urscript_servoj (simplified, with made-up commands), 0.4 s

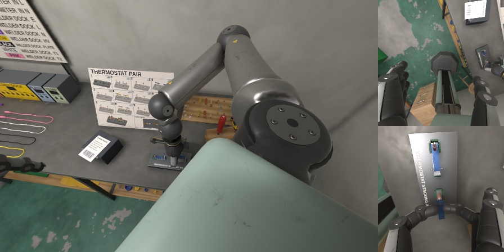R joints 92 57 -117 137 -75 -20 -132, 331 -271 59, 2 -7 -100, 50 -86 7, 7, tips 0 -14 129, 23 91 139, 0 11 131, -23 89 140. L joints 147 28 -110 120 -71 46 -89, 398 102 403, 0 0 -100, 0 -100 0, 126, tips 0 76 145, 23 -74 147, 0 -74 147, -23 -74 147. Torso joints 774. Base. Head -52 52. Camera 100 -60 673, 38 -48 -79, -79 -62 0
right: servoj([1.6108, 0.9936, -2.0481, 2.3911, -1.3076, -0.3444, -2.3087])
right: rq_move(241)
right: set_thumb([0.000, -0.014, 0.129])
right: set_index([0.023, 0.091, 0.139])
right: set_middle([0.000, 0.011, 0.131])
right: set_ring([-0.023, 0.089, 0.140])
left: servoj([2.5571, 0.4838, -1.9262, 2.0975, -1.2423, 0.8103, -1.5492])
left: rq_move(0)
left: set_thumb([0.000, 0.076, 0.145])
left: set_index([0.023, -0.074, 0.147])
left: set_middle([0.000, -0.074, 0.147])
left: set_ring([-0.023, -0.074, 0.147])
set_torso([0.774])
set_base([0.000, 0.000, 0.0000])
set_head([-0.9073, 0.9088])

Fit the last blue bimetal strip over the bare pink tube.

right: servoj([1.6504, 0.9403, -2.0966, 2.3942, -1.3073, -0.3442, -2.2545])
right: rq_move(255)
right: set_thumb([0.000, -0.011, 0.127])
right: set_index([0.023, 0.094, 0.136])
right: set_middle([0.000, 0.006, 0.127])
right: set_ring([-0.023, 0.093, 0.137])
left: servoj([2.5588, 0.4838, -1.9260, 2.0957, -1.2437, 0.8127, -1.5509])
set_torso([0.773])
set_base([0.000, 0.000, 0.0003])
